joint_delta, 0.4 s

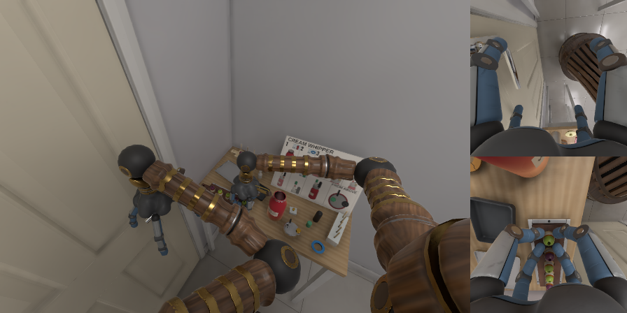R joints 46 71 -104 110 67 -84 -27, 595 -155 42, 0 0 -100, -8 100 0, 31, tips 0 -25 179, 25 0 179, 0 25 179, -25 0 179. L joints 105 -63 -98 137 -76 -115 33, 471 160 221, 0 0 -100, 0 -100 0, 195, tips 0 110 179, 110 0 179, 0 -110 179, -110 0 179. Torso joints 411. Base. Camera 118 -19 811, 72 -14 -68, -19 -98 0

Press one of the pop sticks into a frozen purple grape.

R524533533564539465528501t500500499i501500499m500500500r500500500 L499500500501500500500500 B500500500
